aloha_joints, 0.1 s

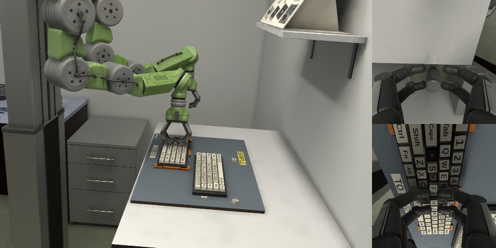R joints -49 -3 70 23 34 -119 89, 389 113 41, 0 -16 -99, 100 0 0, 9, tips 18 -12 130, 18 13 130, -18 13 130, -18 -13 130. L joints 39 -10 60 58 49 -136 11, 410 482 92, 0 5 -100, -100 0 0, 28, tips 18 22 130, 18 -22 131, -18 -22 131, -18 22 131. Torso joints 801. Base. Camera 459 -1273 575, -2 95 -31, 100 5 7
[0.688, -0.169, 1.046, 1.018, 0.847, -2.370, 0.192, 0.22, 0.018, 0.022, 0.130, 0.018, -0.022, 0.131, -0.018, -0.022, 0.131, -0.018, 0.022, 0.131, -0.849, -0.055, 1.219, 0.404, 0.599, -2.079, 1.551, 0.08, 0.018, -0.012, 0.130, 0.018, 0.013, 0.130, -0.018, 0.013, 0.130, -0.018, -0.013, 0.130, 0.801, 0.000, 0.000, 0.000]

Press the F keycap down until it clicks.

[0.688, -0.169, 1.046, 1.018, 0.847, -2.370, 0.192, 0.23, 0.018, 0.022, 0.131, 0.018, -0.022, 0.131, -0.018, -0.022, 0.131, -0.018, 0.022, 0.131, -0.847, -0.060, 1.222, 0.407, 0.599, -2.079, 1.549, 0.02, 0.018, -0.009, 0.130, 0.018, 0.008, 0.130, -0.018, 0.009, 0.130, -0.018, -0.008, 0.131, 0.801, 0.000, 0.000, 0.000]
